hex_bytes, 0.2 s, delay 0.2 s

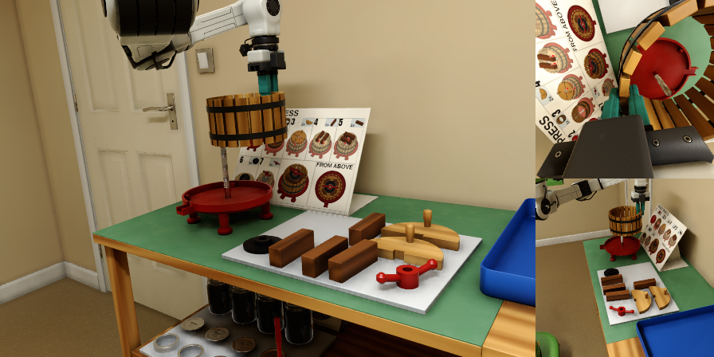R -2 80 1185, 0 100 -2, -64 -1 -77, 15. Base. Camera 391, -2 24 97, 100 7 0

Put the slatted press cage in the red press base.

717828A127DC7FC86CFF9800800800
